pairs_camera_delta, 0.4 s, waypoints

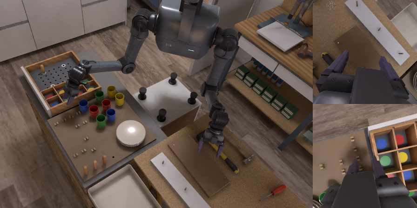R -547 -24 1616, -46 72 53, -55 -69 46, 43. L 279 261 1410, -21 91 36, -97 -24 5, 94. Camera 1443, 11 -62 -78

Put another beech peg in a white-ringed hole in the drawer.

R: position x=+89 y=+97 z=-65 rotation rx=+1.8 ry=-8.5 rz=-11.3 | L: position x=+0 y=+0 z=+0
